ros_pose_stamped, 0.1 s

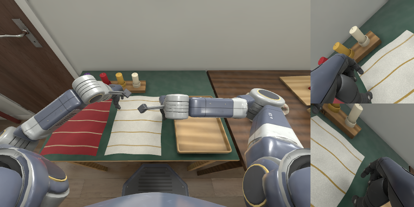R 392 -39 68, -4 -1 -100, 100 7 -4, 29, tips 15 16 124, 16 78 125, 6 43 74, -10 40 66, -22 39 60. L 443 174 84, -3 0 -100, -100 8 3, 29, tips 15 -17 124, 15 -78 125, 7 -44 75, -10 -40 66, -22 -39 60. Base. Head 0 55. Camera 105 1 557, 57 0 -82, 0 -100 0
right_pose: {position: {x: 0.3923, y: -0.0393, z: 0.0680}, orientation: {x: -0.680, y: -0.733, z: 0.015, w: 0.011}}
right_gripper: {position: 0.0295}
right_thumb: {thumb_x: 0.0152, thumb_y: 0.0163, thumb_z: 0.1244}
right_index: {index_x: 0.0156, index_y: 0.0781, index_z: 0.1255}
right_middle: {middle_x: 0.0061, middle_y: 0.0434, middle_z: 0.0741}
right_ring: {ring_x: -0.0102, ring_y: 0.0401, ring_z: 0.0663}
right_little: {little_x: -0.0217, little_y: 0.0391, little_z: 0.0597}
left_pose: {position: {x: 0.4434, y: 0.1744, z: 0.0841}, orientation: {x: 0.678, y: -0.735, z: -0.012, w: 0.012}}
left_gripper: {position: 0.0288}
left_thumb: {thumb_x: 0.0151, thumb_y: -0.0169, thumb_z: 0.1244}
left_index: {index_x: 0.0150, index_y: -0.0780, index_z: 0.1254}
left_middle: {middle_x: 0.0066, middle_y: -0.0435, middle_z: 0.0748}
left_ring: {ring_x: -0.0100, ring_y: -0.0401, ring_z: 0.0662}
left_little: {little_x: -0.0215, little_y: -0.0385, little_z: 0.0598}
base: {forward: 0.0000, left: 0.0000, turn_left: 0.000}
head: {pan: 0.000, tilt: 0.959}

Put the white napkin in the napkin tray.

right_pose: {position: {x: 0.3829, y: -0.0169, z: 0.0385}, orientation: {x: -0.670, y: -0.742, z: 0.022, w: 0.017}}
right_gripper: {position: 0.0252}
right_thumb: {thumb_x: 0.0152, thumb_y: 0.0193, thumb_z: 0.1244}
right_index: {index_x: 0.0156, index_y: 0.0744, index_z: 0.1255}
right_middle: {middle_x: 0.0065, middle_y: 0.0432, middle_z: 0.0748}
right_ring: {ring_x: -0.0102, ring_y: 0.0401, ring_z: 0.0669}
right_little: {little_x: -0.0213, little_y: 0.0392, little_z: 0.0593}
left_pose: {position: {x: 0.4129, y: 0.1849, z: 0.0565}, orientation: {x: 0.668, y: -0.744, z: -0.018, w: 0.018}}
left_gripper: {position: 0.0259}
left_thumb: {thumb_x: 0.0151, thumb_y: -0.0184, thumb_z: 0.1244}
left_index: {index_x: 0.0150, index_y: -0.0742, index_z: 0.1254}
left_middle: {middle_x: 0.0066, middle_y: -0.0435, middle_z: 0.0746}
left_ring: {ring_x: -0.0100, ring_y: -0.0404, ring_z: 0.0662}
left_little: {little_x: -0.0213, little_y: -0.0385, little_z: 0.0602}
base: {forward: -0.0001, left: 0.0002, turn_left: 0.000}
